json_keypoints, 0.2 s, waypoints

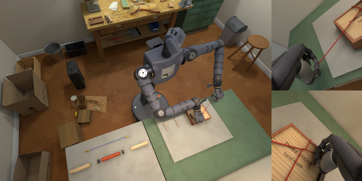R 523 107 904, 0 1 -100, 100 3 0, 0, tips 17 44 107, 19 55 109, 7 45 63, -10 43 56, -22 42 51. L 439 372 913, 0 -1 -100, -100 5 0, 0, tips 18 -41 107, 19 -51 108, 7 -45 63, -10 -43 56, -22 -42 51. Base. Camera 647 -580 2170, -44 23 -87, 47 88 0
{"right": {"points": [522.8, 106.2, 1024.4, 512.7, 106.7, 904.4, 532.7, 107.3, 904.4], "thumb": [17.3, 44.0, 107.3], "index": [18.7, 54.8, 108.9], "middle": [6.7, 45.1, 62.8], "ring": [-10.4, 43.1, 55.6], "little": [-22.0, 41.9, 51.1]}, "left": {"points": [438.7, 372.4, 1032.6, 429.0, 372.2, 912.6, 448.9, 371.1, 912.7], "thumb": [17.7, -40.7, 106.7], "index": [19.4, -51.3, 107.7], "middle": [6.7, -45.1, 62.5], "ring": [-10.2, -42.8, 55.6], "little": [-22.0, -41.9, 50.9]}, "base": [0.0, 0.0, 0.000]}

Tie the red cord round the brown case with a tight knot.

{"right": {"points": [523.9, 102.6, 1024.2, 514.0, 102.7, 904.2, 534.0, 103.4, 904.2], "thumb": [21.2, 64.8, 90.2], "index": [23.5, 34.2, 92.9], "middle": [6.7, 45.2, 62.8], "ring": [-10.6, 43.4, 55.3], "little": [-21.4, 41.2, 51.4]}, "left": {"points": [438.4, 374.3, 1032.5, 428.7, 374.6, 912.5, 448.7, 373.5, 912.5], "thumb": [20.4, -60.8, 91.6], "index": [23.2, -32.8, 93.1], "middle": [6.6, -44.9, 63.1], "ring": [-10.7, -42.3, 55.9], "little": [-21.6, -41.9, 50.9]}, "base": [-0.1, 0.0, 0.001]}
